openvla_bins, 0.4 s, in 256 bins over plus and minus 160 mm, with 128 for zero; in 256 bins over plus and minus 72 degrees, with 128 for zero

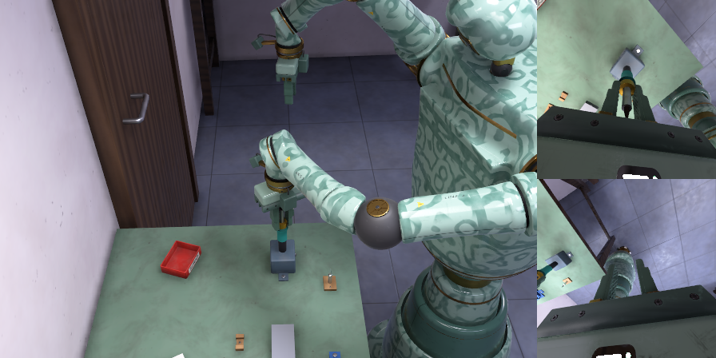R 56 -215 1511, 4 74 67, 21 -66 72, 32. L 31 99 1363, 4 75 66, 90 -32 31, 23. Base. Camera 1932, -4 -75 -67

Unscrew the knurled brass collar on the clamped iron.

128 128 128 128 128 128 74 128 128 127 125 68 75 0 128 128 128
